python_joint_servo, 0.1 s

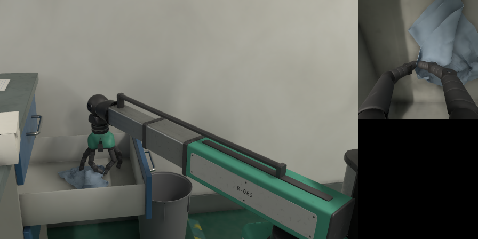R joints 56 155 169 -2 -91 -57, 485 -671 440, -4 0 -100, 100 1 -4, 0, tips 19 -7 146, 18 7 143, -18 79 145, -18 -55 147. Torso joints 355. Camera 459 675 1180, -17 -91 -38, -99 16 4
arm.servo_j([0.986, 0.155, 0.169, -0.032, -1.587, -0.992])
arm.gripper.move(0.000)
arm.move_thumb(0.019, -0.007, 0.146)
arm.move_index(0.018, 0.007, 0.143)
arm.move_middle(-0.018, 0.079, 0.145)
arm.move_ring(-0.018, -0.055, 0.147)
torso.move(0.355)

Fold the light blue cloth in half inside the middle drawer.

arm.servo_j([0.985, 0.155, 0.169, -0.035, -1.590, -0.991])
arm.move_thumb(0.019, 0.005, 0.140)
arm.move_index(0.018, -0.002, 0.139)
arm.move_middle(-0.018, 0.079, 0.144)
torso.move(0.380)
